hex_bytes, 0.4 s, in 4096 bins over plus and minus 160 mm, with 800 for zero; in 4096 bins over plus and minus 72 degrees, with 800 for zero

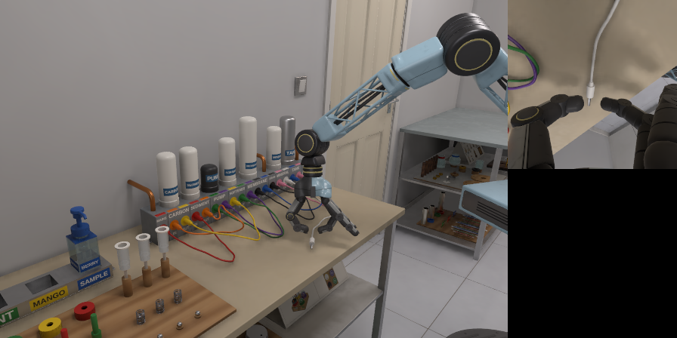R 185 575 1069, 3 98 -21, 99 -6 -13, 26, tips 0 -26 158, 30 122 160, 0 23 160, -30 122 159. Base. Camera 1415, 0 33 95, 100 0 0

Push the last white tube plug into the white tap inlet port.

8497DB9068038027D9D4E800800800800800800800800800800800800800800800
